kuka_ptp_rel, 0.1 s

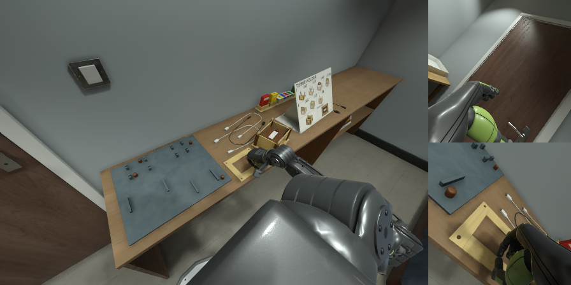R joints -40 37 32 121 36 -56 0, 290 -481 29, -1 -19 -98, 100 -6 0, 0, tips 18 36 107, 20 51 108, 6 43 75, -10 40 66, -21 39 59. L joints -48 11 74 143 108 -25 32, 254 436 388, 90 -44 0, -42 -85 -33, 96, tips 15 12 123, 21 -106 124, 4 -106 125, -13 -107 122, -28 -104 102. Torso joints 422. Base. Head -40 45. Camera 80 -53 633, 54 -45 -71, -64 -77 0

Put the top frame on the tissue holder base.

R: PTP_REL {A1 -0.17, A2 -0.05, A3 0.10, A4 -0.44, A5 0.78, A6 0.60, A7 -0.34}
R: GRIP(25.1)
R: SET_thumb({thumb_x -1.0, thumb_y -4.1, thumb_z 0.0})
R: SET_index({index_x -0.4, index_y 4.4, index_z -0.5})
